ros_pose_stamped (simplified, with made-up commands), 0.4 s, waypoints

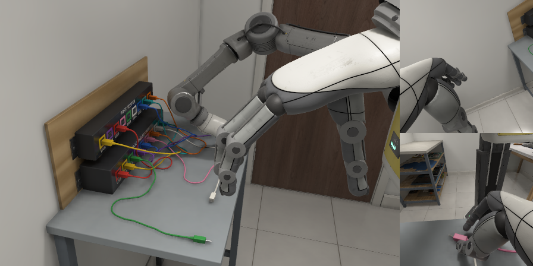R 503 -341 25, -27 -51 -82, -88 48 0, 11, tips 16 32 134, 16 70 135, 7 47 80, -11 44 71. L 462 403 396, 0 0 -100, -100 0 0, 104, tips 9 10 133, 25 -112 135, 6 -113 135, -11 -113 131. Base. Camera 535 696 585, 6 -89 -46, -100 -8 4
right_pose: {position: {x: 0.5029, y: -0.3413, z: 0.0253}, orientation: {x: 0.487, y: -0.819, z: 0.157, w: 0.259}}
right_gripper: {position: 0.0105}
right_thumb: {thumb_x: 0.0155, thumb_y: 0.0320, thumb_z: 0.1339}
right_index: {index_x: 0.0164, index_y: 0.0703, index_z: 0.1351}
right_middle: {middle_x: 0.0066, middle_y: 0.0471, middle_z: 0.0802}
right_ring: {ring_x: -0.0107, ring_y: 0.0436, ring_z: 0.0710}
left_pose: {position: {x: 0.4624, y: 0.4030, z: 0.3964}, orientation: {x: 0.707, y: -0.707, z: -0.001, w: 0.001}}
left_gripper: {position: 0.1037}
left_thumb: {thumb_x: 0.0088, thumb_y: 0.0099, thumb_z: 0.1331}
left_index: {index_x: 0.0249, index_y: -0.1125, index_z: 0.1348}
left_middle: {middle_x: 0.0065, middle_y: -0.1126, middle_z: 0.1353}
left_ring: {ring_x: -0.0114, ring_y: -0.1132, ring_z: 0.1313}
base: {forward: 0.0000, left: 0.0000, turn_left: 0.000}

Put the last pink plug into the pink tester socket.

right_pose: {position: {x: 0.5011, y: -0.3444, z: 0.0156}, orientation: {x: 0.487, y: -0.819, z: 0.156, w: 0.259}}
right_gripper: {position: 0.0099}
right_thumb: {thumb_x: 0.0155, thumb_y: 0.0317, thumb_z: 0.1333}
right_index: {index_x: 0.0164, index_y: 0.0702, index_z: 0.1352}
right_middle: {middle_x: 0.0062, middle_y: 0.0465, middle_z: 0.0798}
right_ring: {ring_x: -0.0106, ring_y: 0.0435, ring_z: 0.0711}
left_pose: {position: {x: 0.4624, y: 0.4029, z: 0.3964}, orientation: {x: 0.707, y: -0.707, z: -0.001, w: 0.000}}
base: {forward: -0.0002, left: 0.0000, turn_left: 0.000}
